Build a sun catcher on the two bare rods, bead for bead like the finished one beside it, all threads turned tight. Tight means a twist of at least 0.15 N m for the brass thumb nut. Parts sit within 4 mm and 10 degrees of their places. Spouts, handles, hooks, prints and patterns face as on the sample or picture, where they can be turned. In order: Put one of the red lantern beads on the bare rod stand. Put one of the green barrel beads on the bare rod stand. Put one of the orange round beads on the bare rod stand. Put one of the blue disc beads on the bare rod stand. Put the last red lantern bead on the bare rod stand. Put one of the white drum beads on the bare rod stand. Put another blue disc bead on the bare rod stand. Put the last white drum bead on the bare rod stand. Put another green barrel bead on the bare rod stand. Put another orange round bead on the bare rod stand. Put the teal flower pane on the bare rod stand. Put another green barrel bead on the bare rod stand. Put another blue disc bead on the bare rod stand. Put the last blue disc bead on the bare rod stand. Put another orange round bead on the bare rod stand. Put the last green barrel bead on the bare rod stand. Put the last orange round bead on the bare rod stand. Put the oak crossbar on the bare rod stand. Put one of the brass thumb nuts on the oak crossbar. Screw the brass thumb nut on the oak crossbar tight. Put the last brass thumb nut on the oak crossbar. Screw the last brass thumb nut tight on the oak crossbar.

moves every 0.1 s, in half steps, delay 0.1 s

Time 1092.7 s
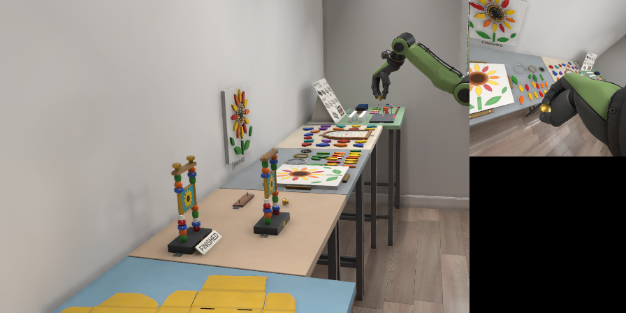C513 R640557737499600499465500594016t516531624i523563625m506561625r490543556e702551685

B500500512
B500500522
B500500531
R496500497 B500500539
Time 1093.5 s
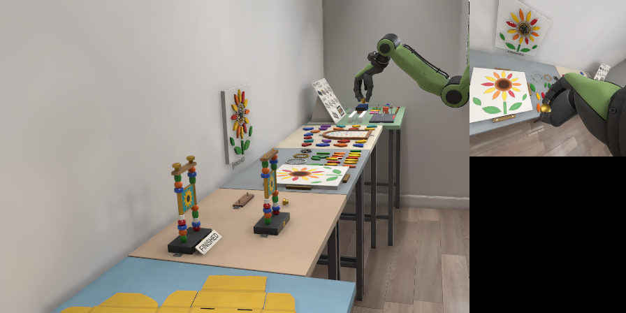C513 R611557717499600499447500585016t516531624i523563625m506561625r490543556e683551678

B500500572
B500500577
Rt499513496 B500500581
B500500583
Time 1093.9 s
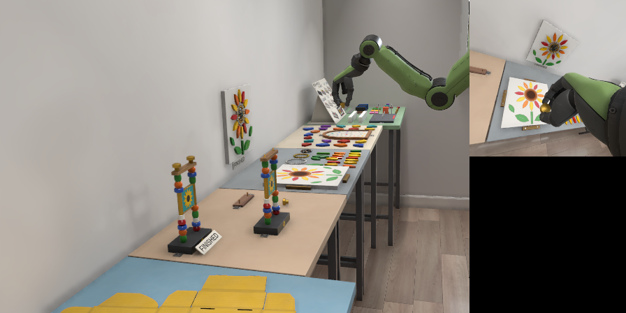C513 R586557690499600499430500572016t516531624i523563625m506561625r490543556e664551667

B500500586
B500500588
B500500588
B500500588
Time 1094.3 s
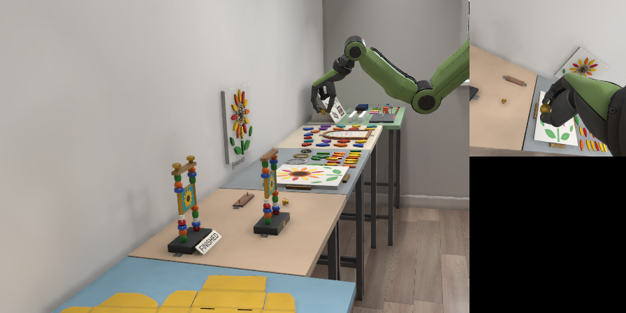C513 R566557659500600499416500555016t514531624i523563625m506561625r490543556e645551650

B500500587
B500500584
B500500581
B500500577
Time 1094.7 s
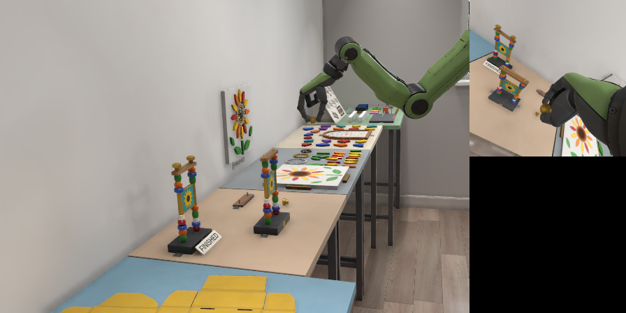C513 R553557618500600499406500533016t514531624i523563625m506561625r490543556e632551630

B500500573
B500500567
B500500560
B500500553
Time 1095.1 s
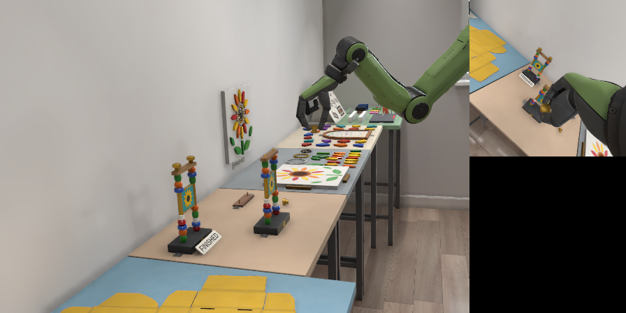C513 R550557583500600499401500513016t514531624i523563625m506561625r490543556e625551612

Rt502514496 B500500547
B500500539
R501500502 B500500531
B500500521
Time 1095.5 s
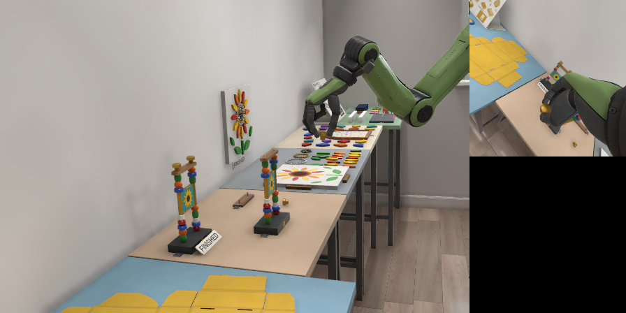C513 R552557560500600499400500500016t515531624i523563625m506561625r490543556e623551600

B500500513
R499498503
hold
hold
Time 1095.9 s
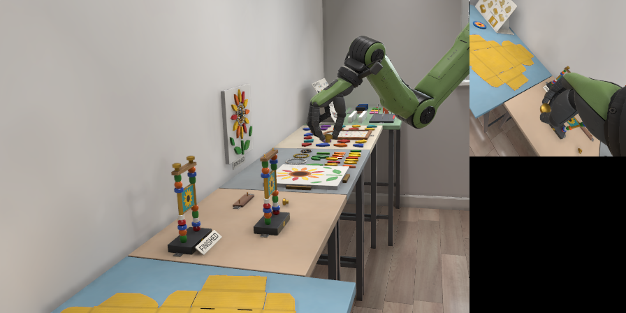C513 R553557556500600499400500497016t515531624i523563625m506561625r490543556e622551598

hold
hold
R500500500
R500508500e500510500
R500522500e500522500
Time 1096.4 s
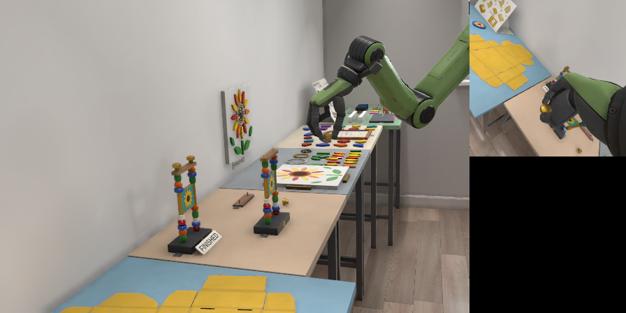C513 R553558557500600499400500497016t515531624i523563625m506561625r490543556e622552598

R500538500e500536500
R500548500e503544501
R500552500e504548503
R500548500e503546501
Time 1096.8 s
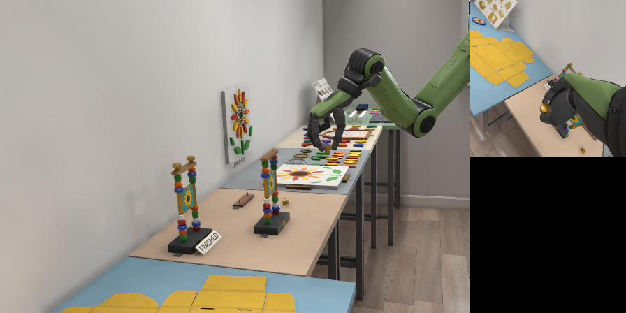C513 R553567557500600499400500497016t515531624i523563625m506561625r490543556e623560599

R502544499e500544500
R502544499e500544500
R500542500e500544500
R500542500e500544500
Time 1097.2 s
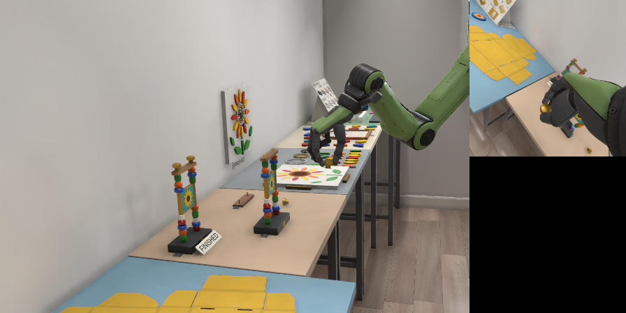C513 R553577557500600499400500497016t515531624i523563625m506561625r490543556e623569599

R501540502e498542501
R500542500e500542500
R500542500e500542500
R500540500e500542500
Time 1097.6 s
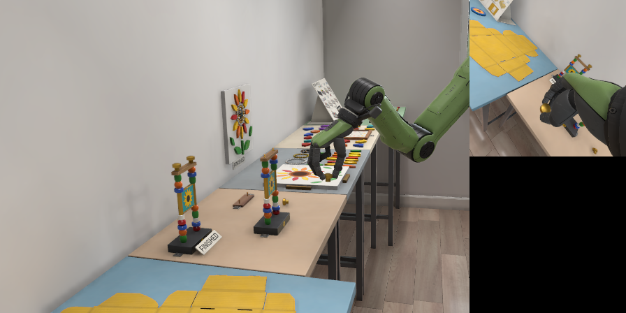C513 R553585557500600499400500497016t515531624i523563625m506561625r490543556e623578599

R502538499e500542500
R500532500e496538497
R500522500e495530496
hold
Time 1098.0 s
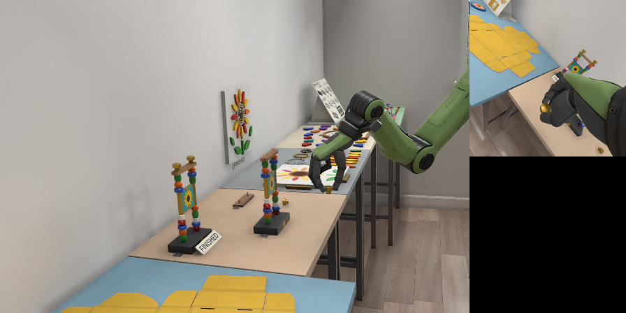C513 R553592557500600499400500497016t515531624i523563625m506561625r490543556e623586598

hold
hold
hold
hold
R484488516502506499500
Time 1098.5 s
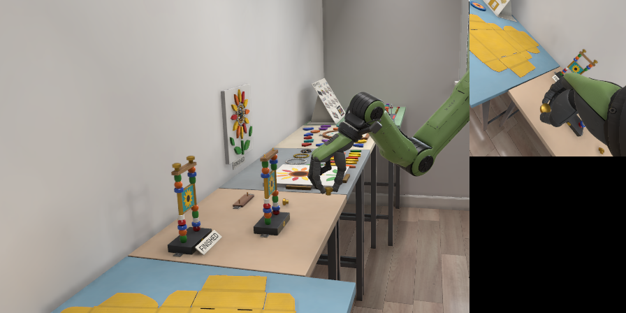C513 R553592557500600499400500497016t515531624i523563625m506561625r490543556e622586598

R467474535504512500500
R449458556504518500500
R438450569506520499500
R432444575504522500500
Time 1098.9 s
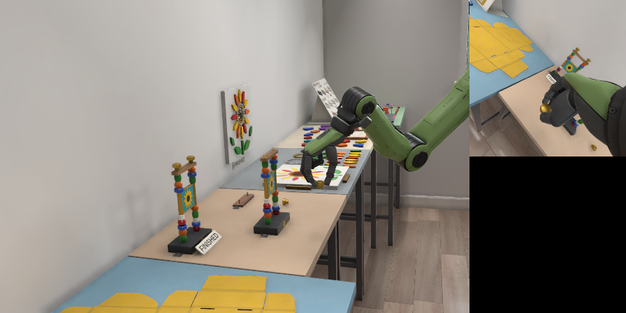C513 R545586565501600502400501507016t515531624i523563625m506561625r490543556e615578601

R431444578504522500500
R432446579503522501500
R433444581500522500500
R436446582498520501500
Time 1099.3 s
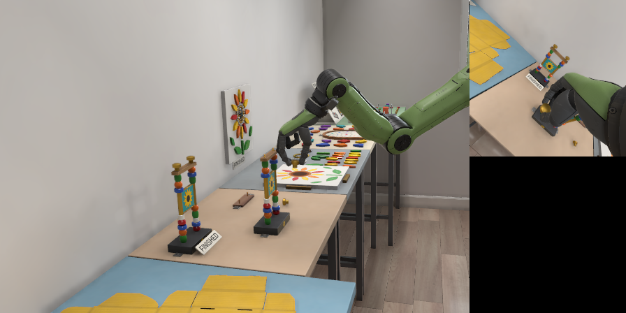C513 R529573582502600503403501524016t515531624i523563625m506561625r490543556e606565605

R438450581497520502500
R444468575495518503500
R454488565494518506500
R474512540497512504500
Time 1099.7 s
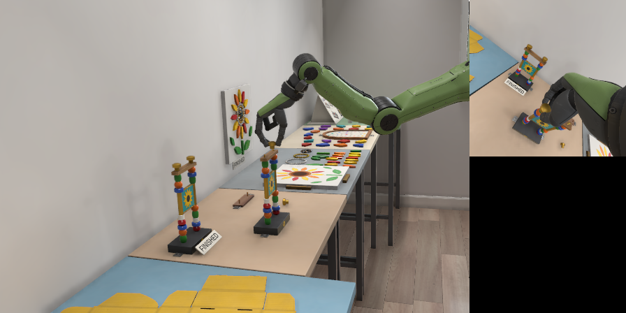C513 R518567596502600500406502535016t515531624i523563625m506561625r490543556e602553609

R490524515499508503500
R499520503
hold
hold
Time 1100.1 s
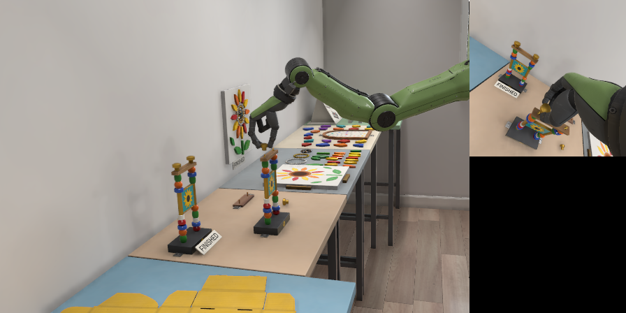C513 R516570600500600499408501540016t515531624i523563625m506561625r490543556e602554610

hold
Rt500514496m501495498
R501500497
hold
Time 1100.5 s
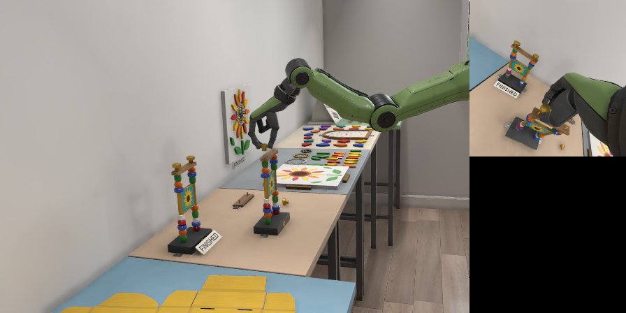C513 R516570600500600499408500540017t515531624i523563625m507562625r490543556e602554610

hold
hold
R501500497501498497500
R501502497501496497500
